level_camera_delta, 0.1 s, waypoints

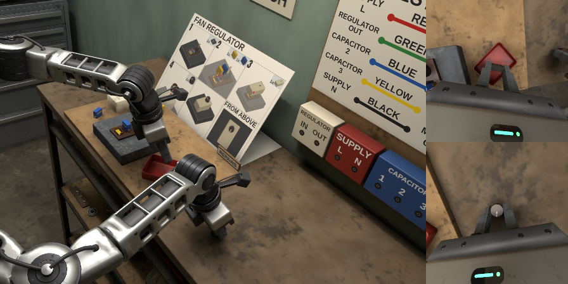R 96 679 569, 32 93 21, 55 0 -84, 27. L -38 615 730, 33 94 11, 31 0 -95, 25. Camera 707, 8 61 79, 99 -13 0

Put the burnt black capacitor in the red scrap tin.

R500500500500500500490 L500506500500498500475
